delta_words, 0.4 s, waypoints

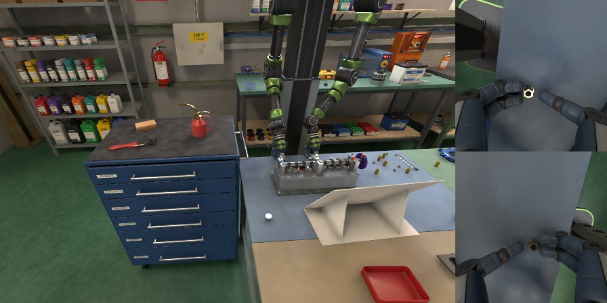R 298 801 1086, 0 100 0, -23 0 97, 21, tips 0 -20 129, 12 18 130, -12 19 130. L 499 801 1097, 0 100 0, 23 0 -97, 21, tips 0 20 129, 12 -19 131, -12 -18 131. Base. Camera 802, -1 56 83, 100 2 0

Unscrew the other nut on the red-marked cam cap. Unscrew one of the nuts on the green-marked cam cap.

R right 1 up 22 near 2 ccw 1 close 3t500501500i500499500m500499500 L right 2 up 21 near 2 ccw 1 close 4t500498499i500502499m500502499 B500500500
